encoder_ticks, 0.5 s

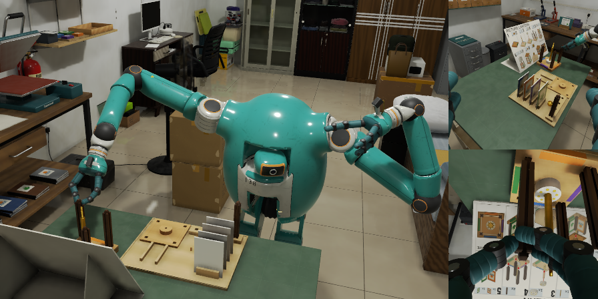R joints 83 118 -89 115 -98 21 109, 488 -505 159, 71 3 -70, -13 99 -9, 4, tips 0 -14 145, 12 0 143, -12 15 147. L joints 34 60 62 142 -61 89 -72, 279 247 413, 59 -75 -29, -78 -62 3, 126, tips 0 75 145, 12 -74 147, -12 -74 147. Torso joints 453. Base. Camera 1492 263 873, -88 -27 -40, -31 95 4
2988,3393,1039,3356,929,2285,3292,4,0,-14,145,12,0,143,-12,15,147,2437,2726,2758,3665,1359,3066,1234,126,0,75,145,12,-74,147,-12,-74,147,453,0,0,2048

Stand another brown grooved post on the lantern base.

2976,3383,1030,3354,890,2268,3327,0,0,-7,142,12,-1,143,-12,3,142,2437,2726,2758,3665,1359,3066,1234,126,0,75,145,12,-74,147,-12,-74,147,453,0,0,2048
